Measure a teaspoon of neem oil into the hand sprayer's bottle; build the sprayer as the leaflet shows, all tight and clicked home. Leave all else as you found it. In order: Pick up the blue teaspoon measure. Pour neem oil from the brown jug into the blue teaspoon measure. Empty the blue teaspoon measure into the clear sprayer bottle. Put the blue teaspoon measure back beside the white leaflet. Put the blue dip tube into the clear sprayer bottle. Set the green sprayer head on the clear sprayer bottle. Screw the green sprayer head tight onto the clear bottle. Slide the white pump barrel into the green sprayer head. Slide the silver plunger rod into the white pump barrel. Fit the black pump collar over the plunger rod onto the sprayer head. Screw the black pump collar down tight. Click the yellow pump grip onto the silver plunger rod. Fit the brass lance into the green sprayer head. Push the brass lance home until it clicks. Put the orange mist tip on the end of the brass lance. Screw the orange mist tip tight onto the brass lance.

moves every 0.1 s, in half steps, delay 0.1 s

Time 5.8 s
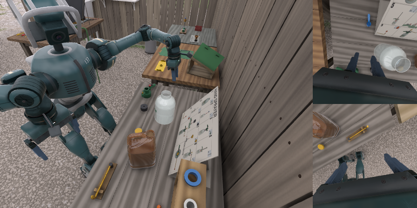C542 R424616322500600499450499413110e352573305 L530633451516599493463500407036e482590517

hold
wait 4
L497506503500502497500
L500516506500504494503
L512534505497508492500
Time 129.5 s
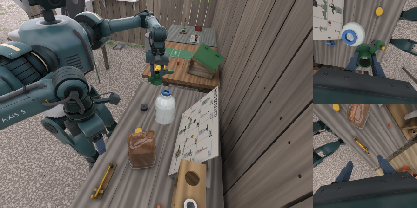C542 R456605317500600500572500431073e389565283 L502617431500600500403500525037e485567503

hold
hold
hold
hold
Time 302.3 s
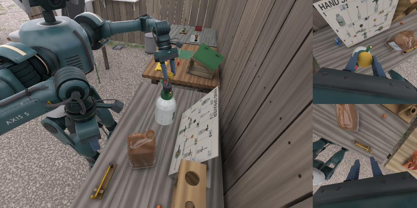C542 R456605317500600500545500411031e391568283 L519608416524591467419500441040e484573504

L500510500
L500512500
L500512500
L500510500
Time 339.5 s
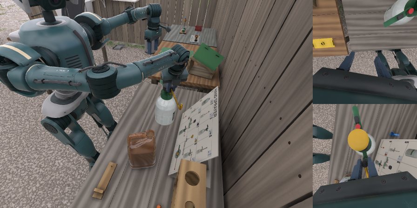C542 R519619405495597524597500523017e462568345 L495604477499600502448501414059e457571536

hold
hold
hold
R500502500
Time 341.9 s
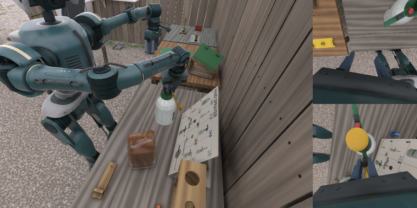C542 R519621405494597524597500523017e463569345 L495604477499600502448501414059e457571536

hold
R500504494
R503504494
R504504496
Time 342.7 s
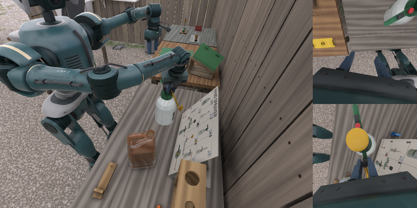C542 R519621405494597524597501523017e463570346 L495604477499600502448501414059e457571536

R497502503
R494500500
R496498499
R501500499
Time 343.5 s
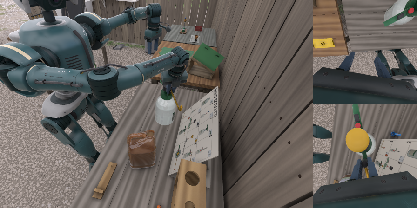C542 R519622405494597524597500523017e463570345 L495604477499600502448501414059e457571536

hold
hold
hold
R501506499
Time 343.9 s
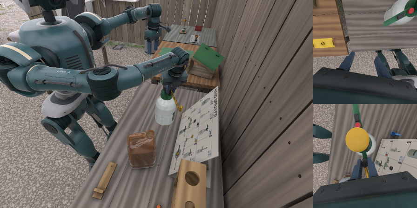C542 R519622405494597524597500523017e463570345 L495604477499600502448501414059e457571536

R501510499
R501514499
R501512499
R501514499
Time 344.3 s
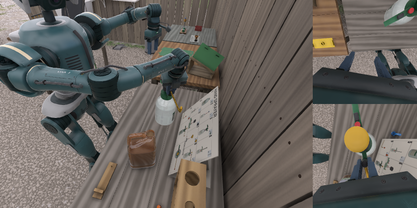C542 R519624405494597524597500523017e463571345 L495604477499600502448501414059e457571536

R503512500
R501500499
hold
hold
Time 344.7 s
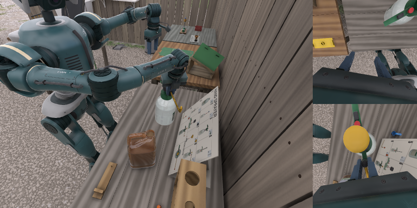C542 R519624405495597523597500523017e463571345 L495604477499600502448501414059e457571536

hold
hold
hold
hold
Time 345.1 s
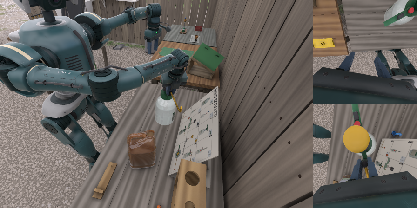C542 R519624405494597524597500523017e463571345 L495604477499600502448501414059e457571536

hold
R501500499500500500514
hold
hold
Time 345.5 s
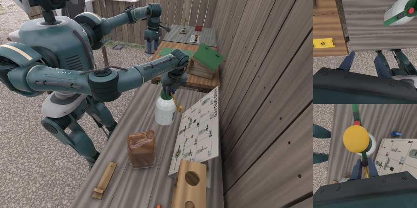C542 R519624405495597523597500523023e463571345 L495604477499600502448501414059e457571536

hold
R499500501499500499500
R500494500493500499500
R501486499486500498500
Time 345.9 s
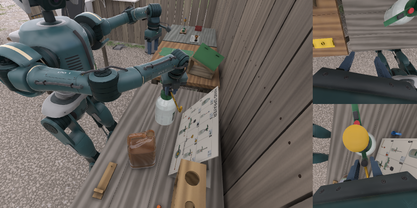C542 R519624405495597523597500523031e463571345 L495604477499600502448501414059e457571536

R501476501477500495500
R500472500473500494500
R500474500476500494500
R501482499480500495500
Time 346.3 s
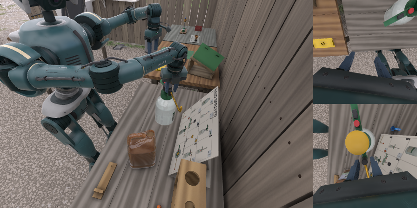C542 R519620405498600509597500523031e463566350 L495604477499600502448501414059e457571536

R501490499
hold
hold
R499500501500500500469
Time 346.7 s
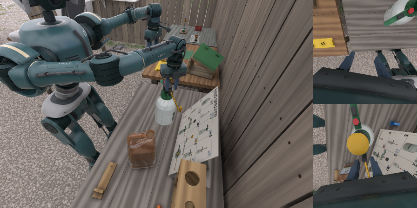C542 R519617405500600500597500523031e463564354 L495604477499600502448501414059e457571536

hold
hold
hold
hold
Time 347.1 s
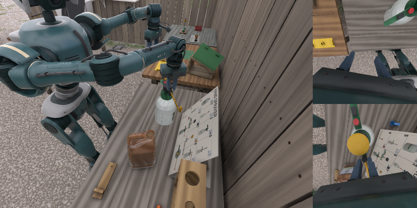C542 R519617405500600500597500523013e463563354 L495604477499600502448501414059e457571536

hold
hold
hold
hold
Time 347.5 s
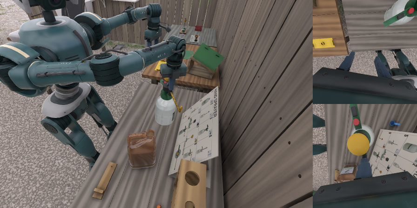C542 R519617405500600500597500523000e463563354 L495604477499600502448501414059e457571536

R500502500
R500506500
R500512500
R500512500
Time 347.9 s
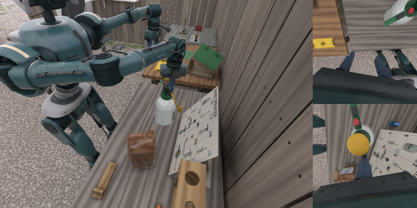C542 R519618405500600500597500523000e463564354 L495604477499600502448501414059e457571536

R500512500
R500514500
R500520500
R500524500
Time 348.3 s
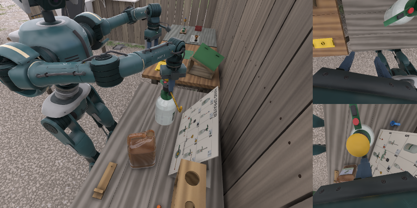C542 R519619405501600500597499523000e463564354 L495604477499600502448501414059e457571536

R500528500
R500534500
R500536500
R500542500
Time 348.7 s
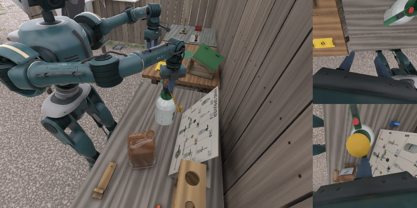C542 R519619405501600500597499523000e463565354 L495604477499600502448501414059e457571536

R500546500
R503504500
hold
hold
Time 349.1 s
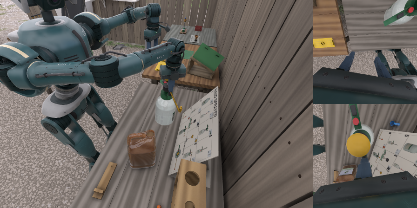C542 R519619405501600500597499523000e463565354 L494604477499600502448501414059e456571536

hold
hold
R497504500500500500500
hold
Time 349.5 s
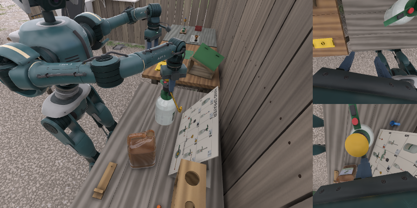C542 R519619405501600500597499523000e463565354 L495604477499600502448501414059e457571536

hold
hold
hold
hold
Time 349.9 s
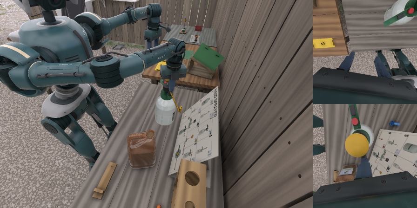C542 R519619405501600500597499523000e463565353 L495604477499600502448501414059e457571536

hold
hold
hold
hold
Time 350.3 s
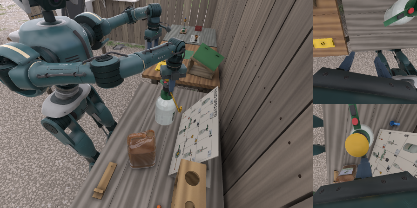C542 R519619405501600500597499523000e463565353 L495604477499600502448501414059e457571536

hold
hold
hold
hold
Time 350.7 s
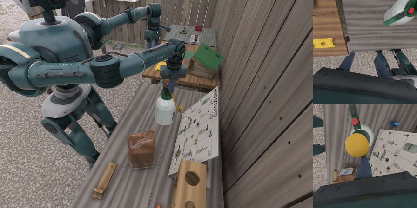C542 R519619405501600500597499523000e463565353 L495604477499600502448501414059e457571536

hold
hold
hold
hold
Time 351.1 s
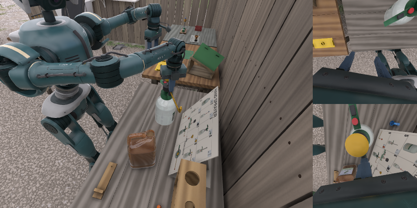C542 R519619405501600500597499523000e463565353 L495604477499600502448501414059e457571536

hold
hold
hold
hold
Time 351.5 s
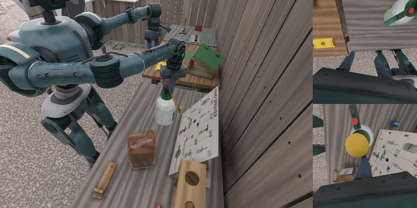C542 R519619405501600500597499523000e463565353 L495604477499600502448501414059e457571536

hold
hold
hold
hold
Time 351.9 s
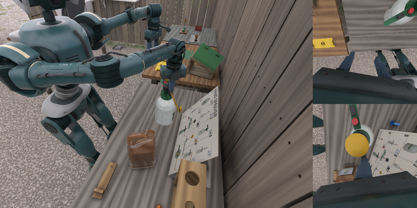C542 R519619405501600500597499523000e463565353 L495604477499600502448501414059e457571536

hold
hold
hold
hold
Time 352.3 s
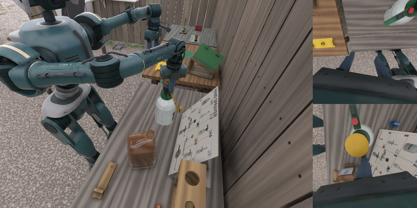C542 R519619405501600500597499523000e463565353 L495604477499600502448501414059e457571536

hold
hold
hold
hold
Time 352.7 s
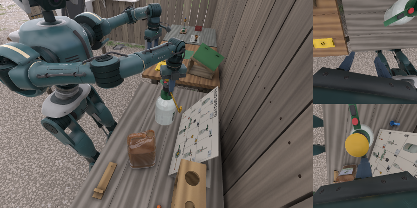C542 R519619405501600500597499523000e463565353 L495604477499600502448501414059e457571536

hold
hold
hold
hold
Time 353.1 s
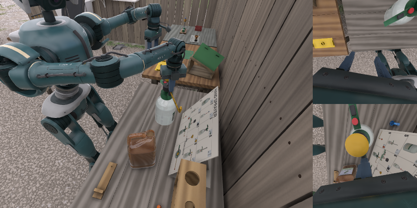C542 R519619405501600500597499523000e463565353 L495604477499600502448501414059e457571536

hold
hold
hold
hold
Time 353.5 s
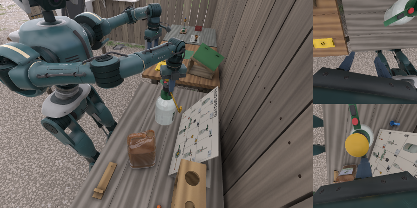C542 R519619405501600500597499523000e463565353 L495604477499600502448501414059e457571536

hold
hold
hold
hold
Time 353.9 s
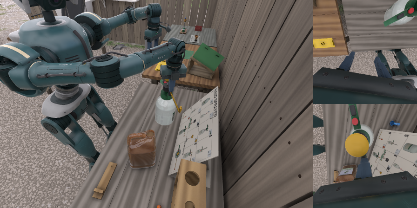C542 R519619405501600500597499523000e463565353 L495604477499600502448501414059e457571536

hold
hold
R497502500
R497496500
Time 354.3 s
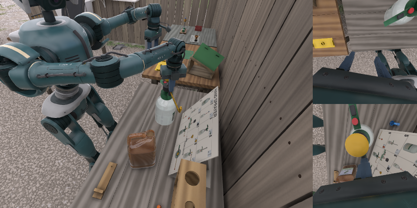C542 R519619405501600500597499523000e463565353 L495604477499600502448501414059e457571536

R497486500
R497468500
R493454499500502500510
R476446491501510501508
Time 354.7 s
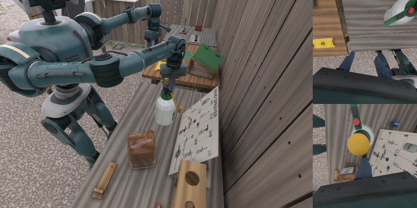C542 R519616405501600500597499523000e463564353 L495604477499600502448501414059e457571536

R454450482501520501511e487464450
R431464463503530500500e477466416
R411480446504540501511
R406494422506546503500
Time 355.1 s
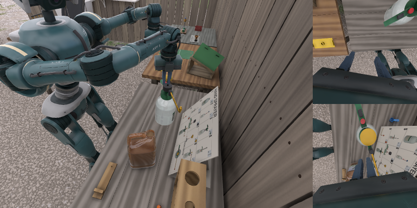C542 R510607401501600501599499510012e460557343 L495604477499600502448501414059e457571536

R411504404506550503505
R423512388506552500500e427502376
R437518379506552500505e415508380
R452524372506552500500e409512395
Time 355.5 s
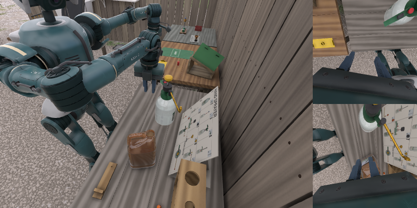C542 R492607382502600505597499475022e449556317 L495604477499600502448501414059e457571536

R465534370506552500506
R478542371504552498500
R486548370503552500504
R499556374503550500500
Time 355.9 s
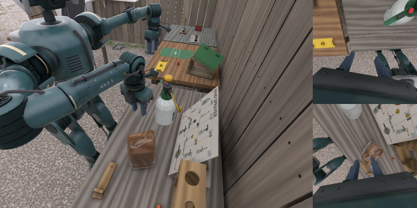C542 R485613355506599508581499441033e429561296 L495604477499600502448501414059e457571536

R508564377503552497500
R517572385501550496500e449528475
R524582389501552496500e465526484
R533590397501552493500e483526492
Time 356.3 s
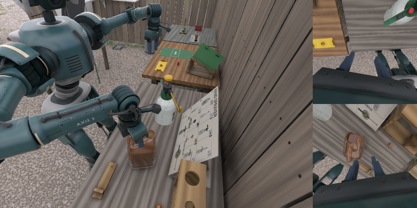C542 R486626330511599507554500416038e415568288 L495604477499600502448501414059e457570536

R539596405501552493500e501532499
R545598416500550494500
R549604426500548494500
R553604440498546493500
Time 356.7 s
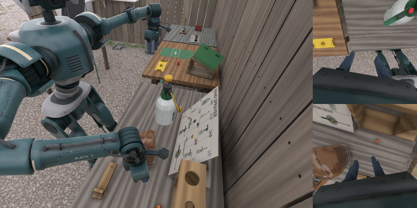C542 R494646309516599504519500402038e414575288 L495604477499600502448501414059e457571536

R550600451498544493500
R545584463497538494500
R537568474498530496500
R526546486498520496500
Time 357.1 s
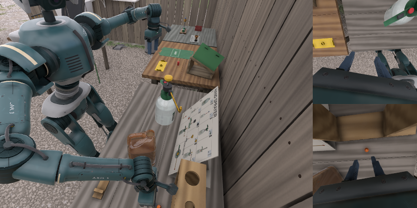C542 R504666298520598497488500401038e423584293 L495604477499600502448501414059e457571536

R518530492498514496500
R510512498
hold
R501500501
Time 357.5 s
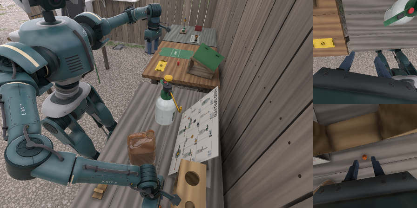C542 R508673296521598494477499403038e427589296 L495604477499600502448501414059e457571536

hold
hold
hold
hold
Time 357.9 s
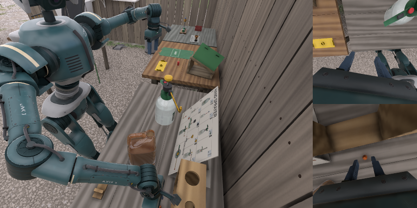C542 R508673296522597494477499403038e428589296 L495604477499600502448501414059e457571536

R501508501e507498504
R503520500
R506532500501500499500
R503540500
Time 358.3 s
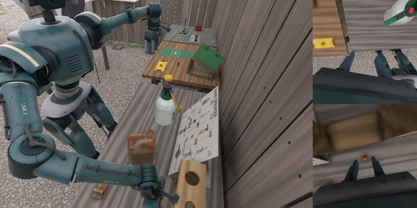C542 R508675296522597494477499403038e429589297 L495604477499600502448501414059e457570536

R501542501
R501536499
R500526500
R500516500
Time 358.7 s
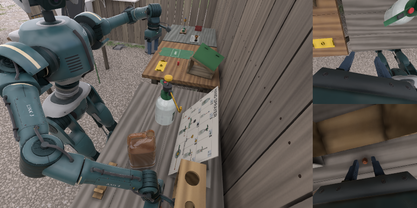C542 R509683296522597495477500403038e431594299 L495604477499600502448501414059e457570536

R500508500
hold
hold
R500500500500500500462
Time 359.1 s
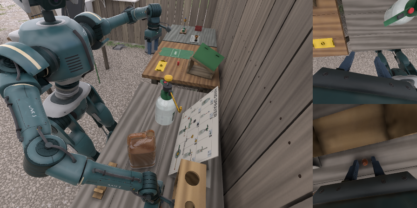C542 R509686296522597495477500403038e431595300 L495604477499600502448501414059e457570536

hold
hold
hold
hold
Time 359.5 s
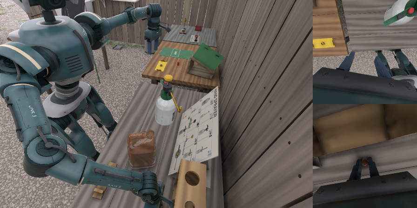C542 R509686296522597495477500403018e431595300 L495604477499600502448501414059e457570536

hold
hold
hold
hold
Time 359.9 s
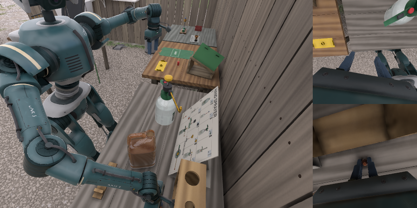C542 R509686296522597495477500403016e431595300 L495604477499600502448501414059e457570536

hold
hold
R500494500
R500484500
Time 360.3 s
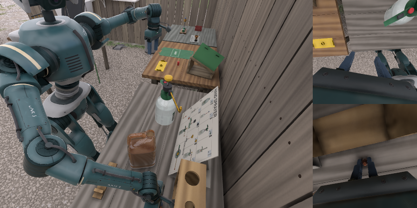C542 R509686296522597495477500403016e431595300 L495604477499600502448501414059e457570536

R500464500
R499444504501498501500
R492420514501490501500e476450473
R485402525500482500500e468440467
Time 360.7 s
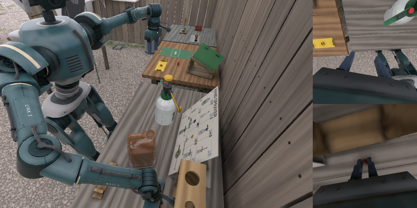C542 R509679296522597495477500403016e429592298 L495604477499600502448501414059e457570536

R480388542500476500500e459440468
R478382556501470501500e464446475
R483384569501466501500e472454483
R488386578501462501500e487456491
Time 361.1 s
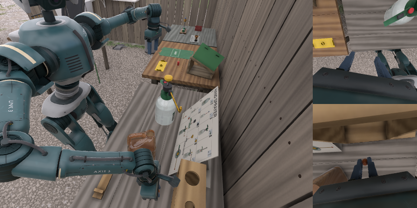C542 R505657304523597499494500400016e422580291 L495604477499600502448501414059e457570536

R495390588501462501500e504458501 Le500504500
R502394595501462501500
R511402600501462501500
R520406605500462500500
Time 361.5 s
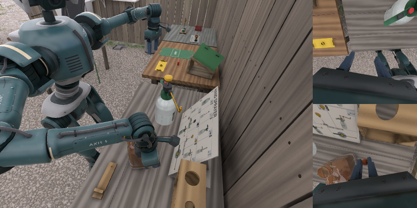C542 R503634321522597505520500402016e421571291 L495604477499600502448501414059e457571536

R528414608500464500500
R535422609500464500500e567462551
R547432609501464501500e575466564
R555442608500464500500e577472573
